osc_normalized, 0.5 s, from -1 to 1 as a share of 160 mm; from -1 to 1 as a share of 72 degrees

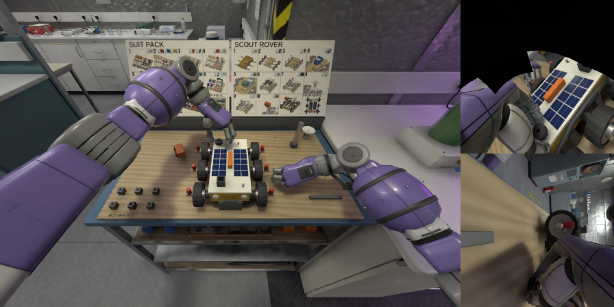R 522 -164 862, 61 36 -70, -50 86 0, 9, tips 15 29 124, 15 63 126, 6 44 72, -10 40 64. L 594 39 960, 1 0 -100, 35 94 1, 35, tips 15 -22 125, 23 -72 125, 7 -72 126, -10 -40 66. Base. Head 0 45. Camera 166 0 1322, 71 0 -70, 0 -100 0

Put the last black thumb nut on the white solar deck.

[-0.004, 0.003, 0.057, 0.001, 0.003, -0.004, 1.00, 0.000, 0.008, -0.004, 0.000, 0.000, 0.000, 0.001, 0.002, -0.028, 0.000, 0.004, -0.031, 0.000, 0.000, 0.000, 0.000, 0.000, 0.000, 0.27, 0.000, 0.000, 0.000, 0.000, 0.000, 0.000, 0.000, 0.000, 0.000, 0.000, 0.000, 0.000, 0.000, 0.000, 0.000, 0.000, 0.000]
